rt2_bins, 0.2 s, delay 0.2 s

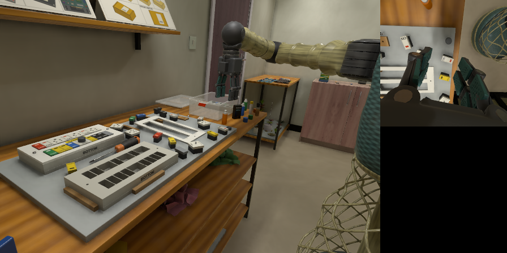R 454 -458 955, 0 -1 -100, -47 88 0, 55. Base. Camera 841 389 1138, -26 -91 -34, -97 25 5

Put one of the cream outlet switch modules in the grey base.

0 129 135 98 128 128 126 137 128 128 128
